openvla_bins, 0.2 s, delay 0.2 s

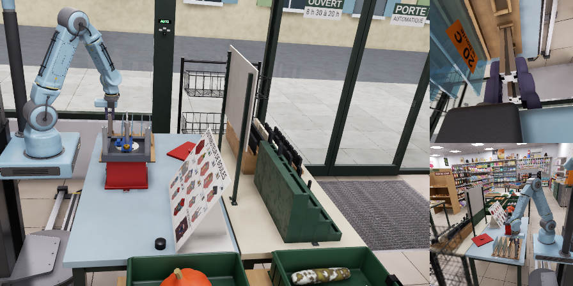R -509 -130 1847, -9 91 41, -98 -1 -20, 17. Base. Camera 1625, 9 -90 -42

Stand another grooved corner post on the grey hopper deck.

131 111 119 128 128 128 0 128 128 128
